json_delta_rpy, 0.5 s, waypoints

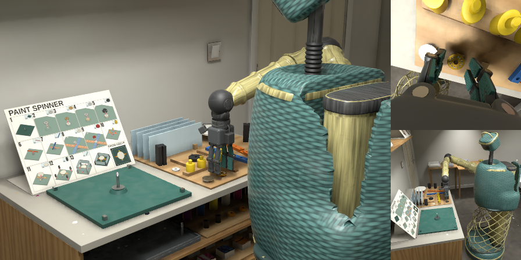R 514 -81 46, -1 0 -100, 14 -99 0, 54. Base. Camera -879 1062 731, 77 -57 -29, -60 -80 -1

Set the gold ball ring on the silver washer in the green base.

{"arm": {"position": {"x": -0.3, "y": 0.5, "z": -12.0}, "rotation": {"roll": 0.3, "pitch": 0.0, "yaw": -0.5}}, "base": {"forward": 0.1, "left": 0.0, "turn_left": -0.1}}
